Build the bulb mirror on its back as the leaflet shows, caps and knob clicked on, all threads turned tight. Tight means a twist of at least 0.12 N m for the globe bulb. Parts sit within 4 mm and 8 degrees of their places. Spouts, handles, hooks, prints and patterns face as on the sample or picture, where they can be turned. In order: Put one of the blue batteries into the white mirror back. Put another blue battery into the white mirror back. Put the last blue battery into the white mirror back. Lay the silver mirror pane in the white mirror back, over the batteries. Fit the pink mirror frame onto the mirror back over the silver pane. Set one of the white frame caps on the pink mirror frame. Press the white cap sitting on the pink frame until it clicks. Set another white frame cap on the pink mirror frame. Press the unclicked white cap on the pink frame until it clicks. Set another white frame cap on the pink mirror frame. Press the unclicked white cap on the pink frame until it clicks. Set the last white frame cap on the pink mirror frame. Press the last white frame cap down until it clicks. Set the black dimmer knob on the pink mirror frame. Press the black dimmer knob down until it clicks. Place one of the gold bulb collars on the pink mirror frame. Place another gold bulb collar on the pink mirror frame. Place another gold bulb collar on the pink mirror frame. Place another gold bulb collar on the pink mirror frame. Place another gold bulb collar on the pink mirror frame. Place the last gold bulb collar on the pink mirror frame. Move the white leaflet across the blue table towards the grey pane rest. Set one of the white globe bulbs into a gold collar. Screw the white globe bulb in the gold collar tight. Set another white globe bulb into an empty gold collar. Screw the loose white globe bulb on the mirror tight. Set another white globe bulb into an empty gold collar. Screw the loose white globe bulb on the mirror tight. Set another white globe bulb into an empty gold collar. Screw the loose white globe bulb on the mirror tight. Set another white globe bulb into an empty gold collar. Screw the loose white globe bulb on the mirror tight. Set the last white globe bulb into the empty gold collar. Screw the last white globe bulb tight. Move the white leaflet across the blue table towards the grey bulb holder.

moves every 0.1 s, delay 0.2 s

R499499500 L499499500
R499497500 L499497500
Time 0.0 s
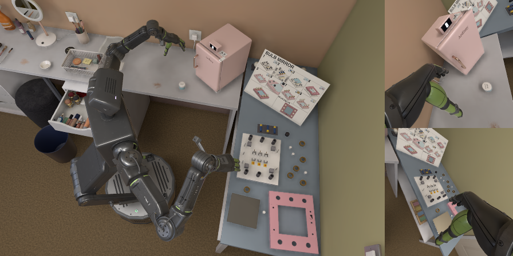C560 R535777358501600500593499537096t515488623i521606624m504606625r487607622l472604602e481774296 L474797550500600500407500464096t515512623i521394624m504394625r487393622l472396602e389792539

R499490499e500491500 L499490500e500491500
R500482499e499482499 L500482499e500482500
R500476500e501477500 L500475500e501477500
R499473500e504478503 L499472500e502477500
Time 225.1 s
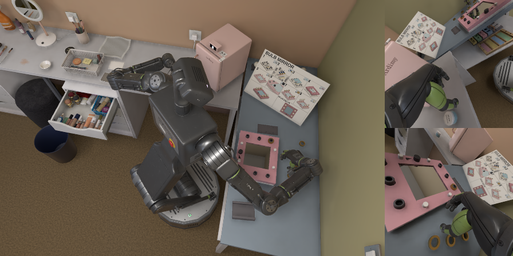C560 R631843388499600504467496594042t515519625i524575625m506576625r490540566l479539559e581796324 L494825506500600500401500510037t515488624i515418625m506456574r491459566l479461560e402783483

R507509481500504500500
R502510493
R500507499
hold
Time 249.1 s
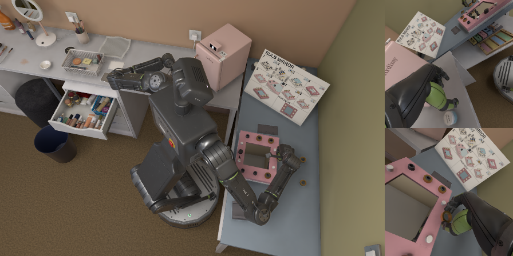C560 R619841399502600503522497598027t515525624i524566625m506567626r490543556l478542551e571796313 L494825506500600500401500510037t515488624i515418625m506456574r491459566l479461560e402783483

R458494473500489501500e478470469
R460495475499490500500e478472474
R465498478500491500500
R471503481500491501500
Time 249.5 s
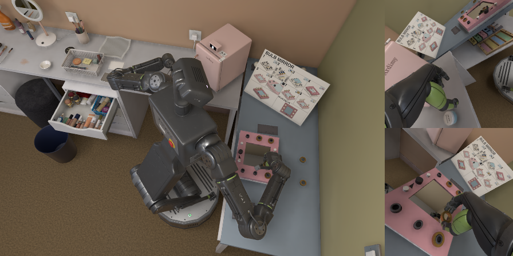C560 R602839388501600504508496600027t515525624i524566625m506567626r490543556l478542551e562784297 L494825506500600500401500510037t515488624i515418625m506456574r491459566l479461560e402784483

R483508489
R494511497499498501500t500510498m500494498
R500508500t500508498i500496499m500495498
R502504500
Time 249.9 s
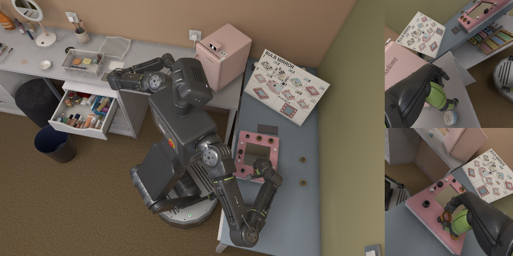C560 R588839379500600504494496600027t515525624i524566625m506567626r490543556l478542551e553779291 L494825506500600500401500510037t515488624i515418625m506456574r491459566l479461560e402784483

hold
Ri499497499
hold
hold
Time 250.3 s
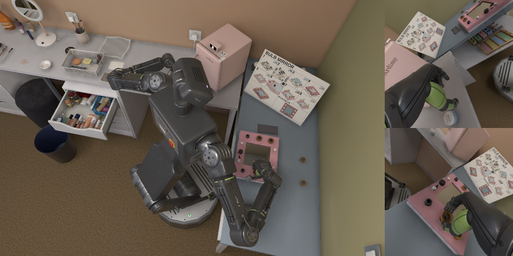C560 R588842378500600503494497600027t515525624i524566625m506567625r490543556l478542551e553779291 L494825506500600500401500510037t515488624i515418625m506456574r491459566l479461560e402784483

hold
hold
R501500501
hold
hold
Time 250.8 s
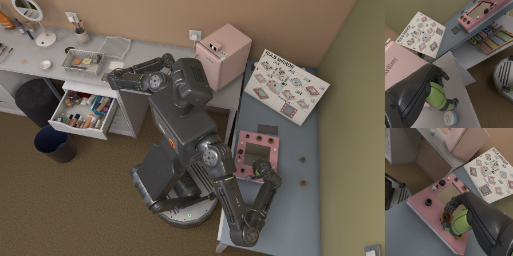C560 R588842378500600503494497600027t515525624i524566625m506567625r490543556l478542551e553779291 L494825506500600500401500510037t515488624i515418625m506456574r491459566l479461560e402784483

R500504501
R500508500
R501510500
R501509500
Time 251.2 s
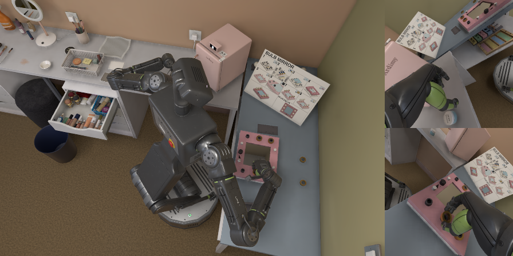C560 R587843379500600503494497600027t515525624i524566625m506567625r490543556l478542551e554780291 L494825506500600500401500510037t515488624i515418625m506456574r491459566l479461560e402783483

R501505501
hold
Rt501510498
hold
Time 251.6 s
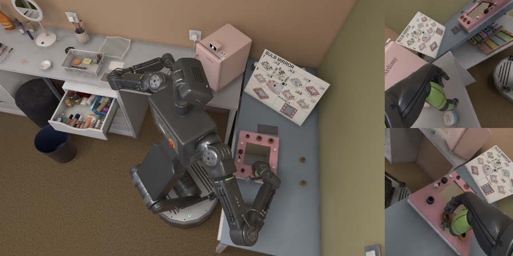C560 R588846379500600503494497600027t515525624i524566625m506567625r490543556l478542551e553781292 L494825506500600500401500510037t515488624i515418625m506456574r491459566l479461560e402784483

Rt501507499i500498500m499496499
Rt500502500i500499500m500499500
R501499500t500499500i500501500m500501500
Rt500497500i500503500m501503500
Rt500495500i500505500m500505500
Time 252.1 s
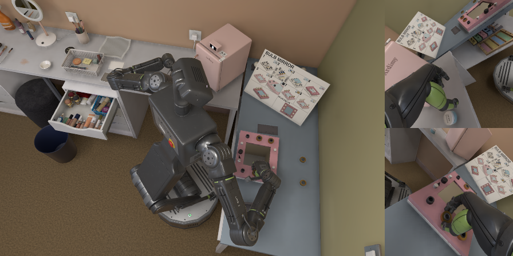C560 R588846379500600503494497600028t515524624i524567625m506568626r490543556l478542551e553781292 L494825506500600500401500510037t515488624i515418625m506456574r491459566l479461560e402784483

Rt500494500i500506500m500507500r500498503l500498504
Rt500497500i500505500m500505500r500497504l500499503
Rr500498507l501498506
Rl501500503
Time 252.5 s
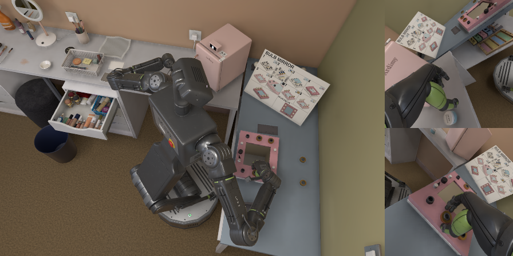C560 R588846378500600503494497600040t515518624i524573625m506574626r490542558l478540553e553781292 L494825506500600500401500510037t515488624i515418625m506456574r491459566l479461560e402784483

Ri500501500r500500503l500500503
R500498500r500500502l500500502
R500492501r500500502
R503486502500502500500r500500502
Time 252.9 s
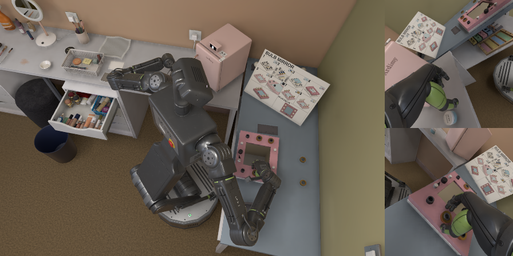C560 R588846378500600503494497600042t515518624i524575625m507575626r490540563l478540557e553781292 L494825506500600500401500510037t515488624i515418625m506456574r491459566l479461560e402784483

R513483504500506500500l501500501
R525483508500511500500r500500501
R539489513500515500500
R549496517500517500500
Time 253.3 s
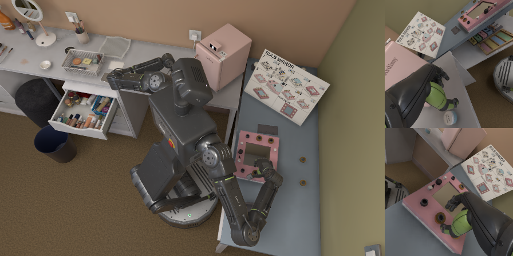C560 R591840380500600503500497600042t515518624i524575625m507575626r490540565l479540559e554780292 L494825506500600500401500510037t515488624i515418625m506456574r491459566l479461560e402784483

R554500518500517500500
R553502518500517500500
R552502518500517500500l500499501
R552502518500517499500
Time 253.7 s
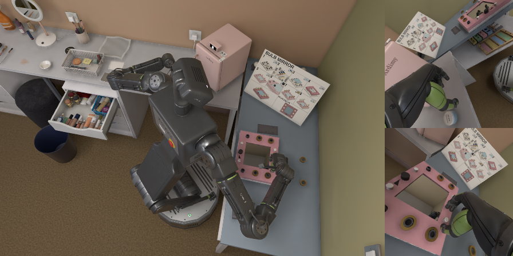C560 R612839387500600503525497597042t515518624i524575625m507575626r490540566l479540559e565784299 L494825506500600500401500510037t515488624i515418625m506456574r491459566l479461560e402783483

R553502518500517499500
R552502518500517499500
R550503518500517499500
R547506517500516499500
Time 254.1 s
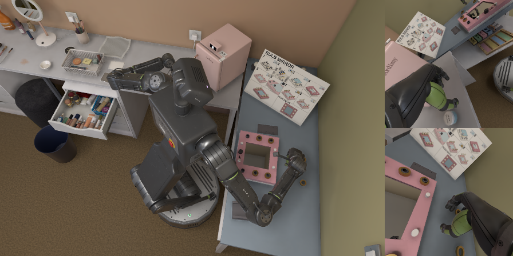C560 R635839395501600503549497587042t515518624i524575625m507575626r490540566l479539560e573795313 L494825506500600500401500510037t515488624i515418625m506456574r491459566l479461560e402784483

R539512514500515499500
R529518510500513499500
R516519505500509499500
R506515501499505499500
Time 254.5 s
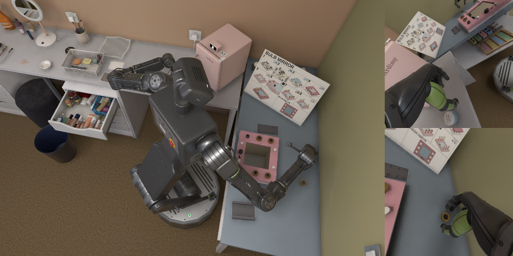C560 R654843402502600503568497574042t515518624i524575625m507575626r490540566l479539560e581800330 L494825507500600500401500510037t515488624i515418625m506456574r491459566l479461560e402783483

R501509499
hold
hold
hold
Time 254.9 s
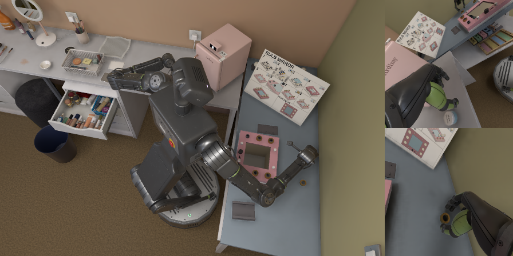C560 R657849403503600502572497569042t515518624i524575625m507575626r490540566l479539560e581803335 L494825507500600500401500510037t515488624i515418625m506456574r491459566l479461560e402784483

hold
hold
hold
R499499499
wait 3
R504502499
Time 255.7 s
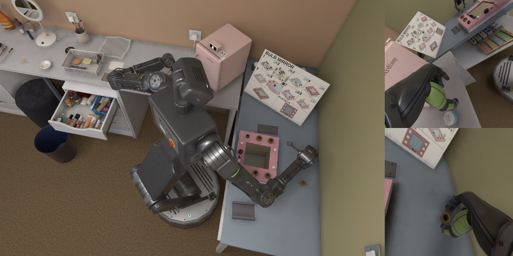C560 R656849403503600502572496569042t515518624i524575625m507575626r490540566l479539560e581803335 L494825507500600500401500510037t515488624i515418625m506456574r491459566l479461560e402784483

R508505498
R508510498501500500500
R506513498
R503512499
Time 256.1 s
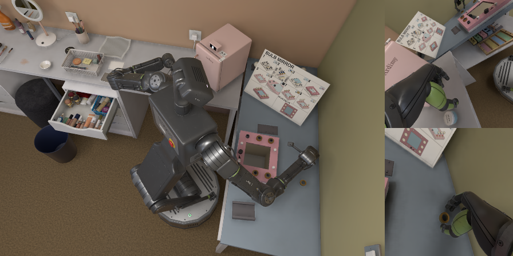C560 R658850402503600502572497569042t515518624i524575625m507575626r490540566l479539560e582803336 L494825507500600500401500510037t515488624i515418625m506456574r491459566l479461560e402784483

R501509500
R500505500
hold
hold
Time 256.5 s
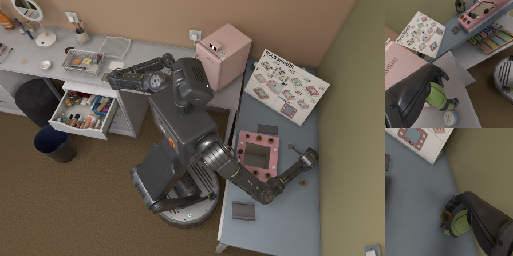C560 R660856402502600503572496569042t515518624i524575625m507575626r490540566l479539560e582804339 L494825507500600500401500510037t515488624i515418625m506456574r491459566l479461560e402784483

Rt500505500i500490500m500494500
hold
Rt500505500i500495500m500494500
Rt500504500i500498500m500495500
Rt500504500
